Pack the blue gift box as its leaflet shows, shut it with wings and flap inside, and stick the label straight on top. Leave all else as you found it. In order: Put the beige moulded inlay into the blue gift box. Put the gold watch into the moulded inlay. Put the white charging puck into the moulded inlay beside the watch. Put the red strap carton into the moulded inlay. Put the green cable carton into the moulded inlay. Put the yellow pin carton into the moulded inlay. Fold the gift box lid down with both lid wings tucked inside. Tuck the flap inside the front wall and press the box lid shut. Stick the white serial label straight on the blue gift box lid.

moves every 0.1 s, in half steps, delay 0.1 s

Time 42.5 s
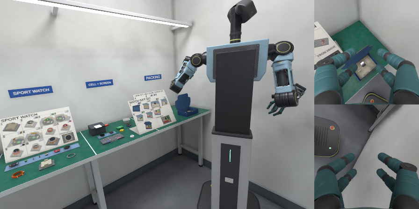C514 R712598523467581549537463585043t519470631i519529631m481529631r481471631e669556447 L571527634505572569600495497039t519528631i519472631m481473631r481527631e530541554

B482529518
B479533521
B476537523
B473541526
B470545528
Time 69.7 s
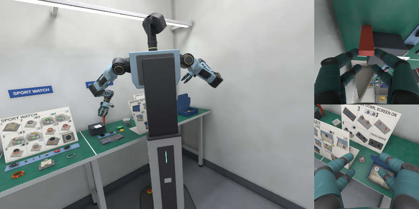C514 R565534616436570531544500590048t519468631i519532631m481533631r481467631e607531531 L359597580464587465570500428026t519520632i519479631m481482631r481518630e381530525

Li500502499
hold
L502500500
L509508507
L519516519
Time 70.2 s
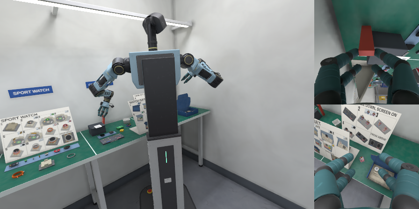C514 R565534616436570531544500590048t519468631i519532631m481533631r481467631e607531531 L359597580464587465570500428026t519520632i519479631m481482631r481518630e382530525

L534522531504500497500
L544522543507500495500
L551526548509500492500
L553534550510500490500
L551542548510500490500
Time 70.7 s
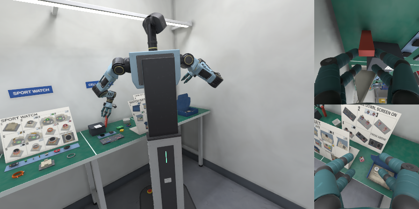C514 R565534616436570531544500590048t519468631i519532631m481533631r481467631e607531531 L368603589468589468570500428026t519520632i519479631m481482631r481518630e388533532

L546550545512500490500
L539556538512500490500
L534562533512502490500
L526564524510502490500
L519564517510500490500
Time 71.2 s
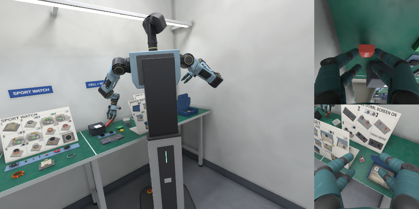C514 R565534616436570531544500590048t519468631i519532631m481533631r481467631e607531531 L376614597474593475570500428026t519520632i519479631m481482631r481518630e396536539

L512558512511500492500
L509550507509500492500
L504534501
hold
L500506498
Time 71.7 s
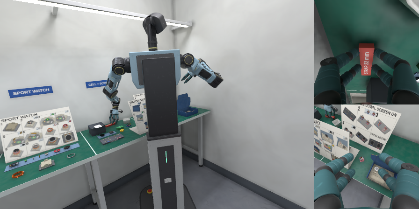C514 R565534616436570531544500590048t519468631i519532631m481533631r481467631e607531531 L378624599479595479570500428026t519520632i519479631m481482631r481518630e401538542

L500502498502500500500
L500500498
hold
hold
hold
hold
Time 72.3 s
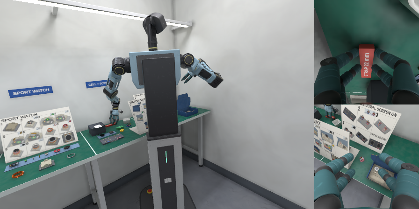C514 R565534616436570531544500590048t519468631i519532631m481533631r481467631e607531531 L378624599479596479570500428027t519521632i519478631m481481631r481519630e401538542

Li500501500
Lt500499500
Lt500501500i500499500m500499500r500501500
Lt500504500i500497500m500496500r500504500
Lt500506500i500494500m500494500r500506500
Lt500506499i500494500m500493500r500506500
Lt500503499i500497500r500505500
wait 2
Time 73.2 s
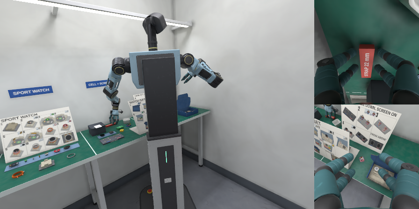C514 R565534616436570531544500590048t519468631i519532631m481533631r481467631e607531531 L378624599479596479570500428038t519527631i519473631m481474631r481526631e401538542

hold
L499502496512500490500
L499506496523500478500
L497508494533500468500
L495508495535500466500
L495506497526500475500
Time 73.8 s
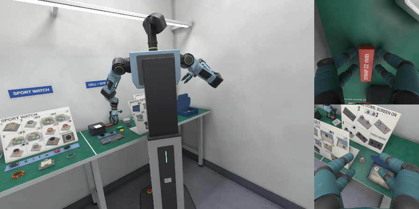C514 R565534616435570531544500590048t519468631i519532631m481533631r481467631e607531531 L378625599490599491570500429038t519527631i519473631m481474631r481526631e395539533

hold
hold
hold
hold
Lt500500501
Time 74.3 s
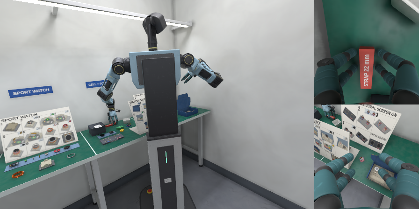C514 R565534616436570531544500590048t519468631i519532631m481533631r481467631e607531531 L378626599499600499570501429037t519527631i519473631m481474631r481526631e394540531

Lt500496500i500505500m500505500r500496500
hold
Lt500495500
Lt500495500i500504500m500503500r500496500
Lt500488497i500517494m500517494r500483495
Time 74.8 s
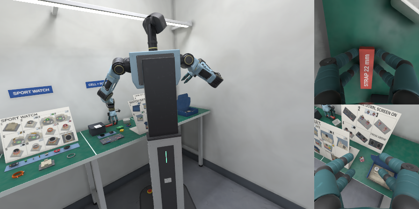C514 R565534616436570531544500590048t519468631i519532631m481533631r481467631e607531531 L378626599499600499570500428027t519522631i519479631m481479631r481521631e394540531

Lt500477491i500533484m500533484r500467485
Lt500484493i500525489m500526488r500475489
Lt500489496i500519493m500519493r500481493
Lt500491497i500516494m500517494r500484494
Li500515494m500516494r500485494
Lt500492498i500515495m500515495r500485495
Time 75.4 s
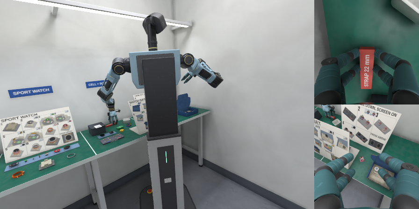C514 R565534616436570531544500590048t519468631i519532631m481533631r481467631e607531531 L378626599498600499570501429023t519520630i519481630m481481630r481519630e394540531

Li500514495r500486495
hold
Li500513495m500514495
L500496498t500493498i500512496r500487496
L500486498m500513496r500488496
L500470498
L502442498e470482481
L506416497i500511497
L520398499m500512496
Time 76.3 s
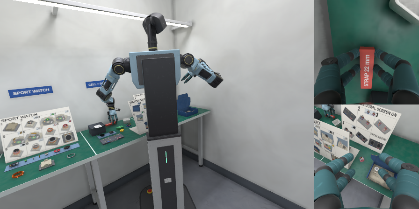C514 R565534616436570531544500590048t519468631i519532631m481533631r481467631e607531531 L378620599498600500570501429023t519520630i519481630m481481631r481520630e390538527

L539392502t500494498
L558392506
L568396509
L575398510
L573406510
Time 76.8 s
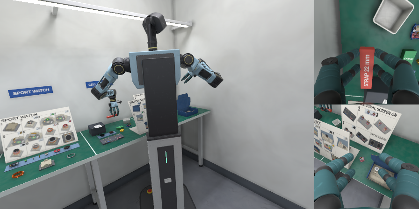C514 R565534616436570531544500590048t519468631i519532631m481533631r481467631e607531531 L387599600498600500570502429023t519520630i519481631m481481631r481520630e385534524

L552432505
L529460503
hold
L504496499500500498500
hold
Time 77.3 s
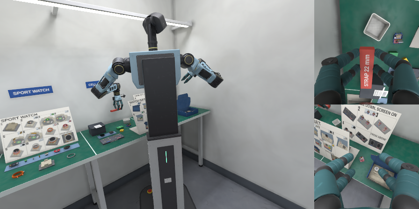C514 R565534616436570531544500590048t519468631i519532631m481533631r481467631e607531531 L396588602498600500570501428023t519520630i519481631m481481631r481520630e385534526

hold
B500500502
B500500507
B500500516
B500500525
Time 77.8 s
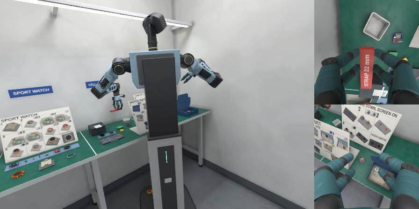C514 R561534618435570529541500591048t519468631i519532631m481533631r481467631e606531533 L393588598499600499572501431023t519520630i519481631m481481631r481520630e384534523

B500500534
B499500542
B499501549
L499498496 B499501556
B500500563
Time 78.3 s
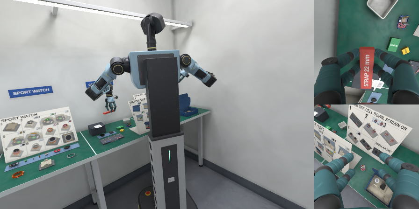C514 R539534627430570518525500597048t519468631i519532631m481533631r481467631e599531550 L376588579499600499583501444023t519520630i519481631m481481631r481520630e381534505

B500500569
B499500573
B499500577
B499500581
B499501584
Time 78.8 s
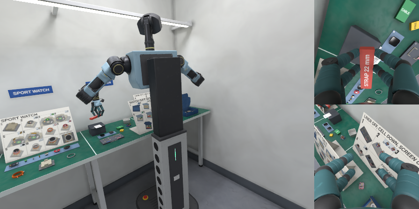C514 R501534633428570498497500600048t519468631i519532631m481533631r481467631e580531575 L358588542499600499595501469023t519520630i519481631m481481631r481520630e383534474

B499501585
B499500586
B499500586
B499500585
B500501582
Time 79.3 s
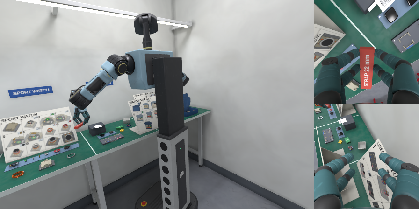C514 R462534629432570478469500595048t519468631i519532631m481533631r481467631e551531597 L350588501499600499600501497023t519520630i519481631m481481631r481520630e394534439

B500500579
B499500575
B499500571
B499501565
B499501559
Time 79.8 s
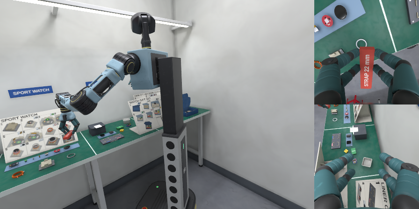C514 R427534614440570461445500584048t519468631i519532631m481533631r481467631e522531607 L353588462500600499597501524023t519520630i519481631m481481631r481520630e413534414

B499500552
B500500545
B500500537
B500500529
B500500520
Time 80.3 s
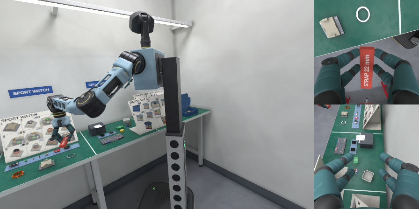C514 R409534602447570452433500574048t519468631i519532631m481533631r481467631e504531610 L360588440500600499592500538023t519520630i519481631m481481631r481520630e426534402

B500500511
hold
hold
hold
hold
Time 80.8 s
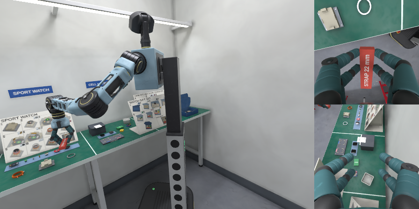C514 R407534600448570451431500573048t519468631i519532631m481533631r481467631e502531610 L361588437500600499592501540023t519520630i519481631m481481631r481520630e428534401

hold
R477512473509510490500 L514508536504502497500
R453524447517520481500 L525516575507504495500
R433534426524528474500 L534522608511506494500
R426538423526530471500e418454530 L536524620513506492500
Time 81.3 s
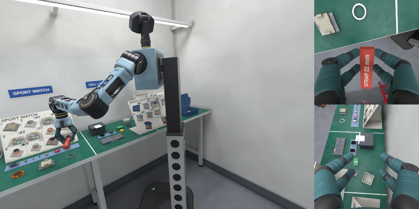C514 R401537594451577460437501578048t519468631i519532631m481533631r481467631e498526613 L364590447502600502592497538023t519520630i519481631m481481631r481520630e427536404

R428542425526532471500e396476511 L539526621513506492500
R433546426526532473500e382504487 L539526621513506492500
R441554429527528479500 L541526621513508494500
R452562429527522489500 L541524621513508494500
R465576435524510508500 L541524621513506494500
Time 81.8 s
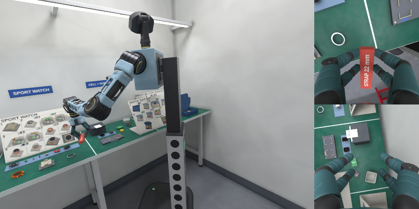C514 R386550580461591486455494589048t519468631i519532631m481533631r481467631e477526612 L372597474508599510594489533023t519520630i519481631m481481631r481520630e426543416

R476590439521498527500 L541524623515506491500
R491606447517488540500 L541524623515506491500
R504616453516484544500 L541524623513506492500
R519620458512482545500 L539524621513506494500
R528622463507480539500 L539526621513506494500
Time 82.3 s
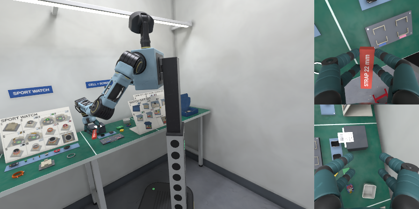C514 R384571570440580493453472584048t519468631i519532631m481533631r481467631e484534608 L381602499515597518594480528023t519520630i519481631m481481631r481520630e425547432

R539620469492476524500e569504500 L539526621515506493500
R546618474477474508500e548488510 L538524615513506494500
R556614480465472496500 L526516583
R561612488460472491500 L516508544506504499500
R565610491457472487500
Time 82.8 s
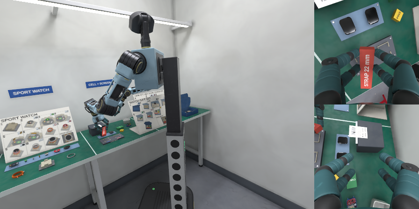C514 R393593565440574471441482578048t519468631i519532631m481533631r481467631e494532610 L387606517520595524594475523023t519520630i519481631m481481631r481520630e426547446

R562602494460476489500
R544572499470484493500
hold
R511514502 Lt500495499i500511496r500487495
R504504499
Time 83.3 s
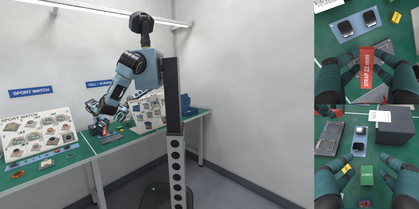C514 R401606564447569451432500573048t519468631i519532631m481533631r481467631e494531611 L387606517519595524594475522023t519520630i519481630m481481631r481520630e426547446

hold
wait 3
R501498496 L500498498
hold
L499498496
hold
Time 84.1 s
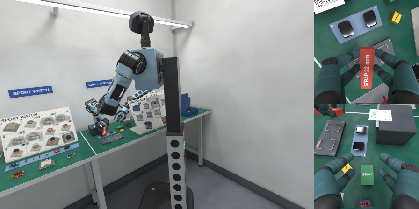C514 R401607564447569451432500573048t519468631i519532631m481533631r481467631e494531611 L386606517519595524594475522023t519521631i519481630m481481631r481520630e426547446

hold
R502530498 L502500498
R500558500
R500568500
R500556500
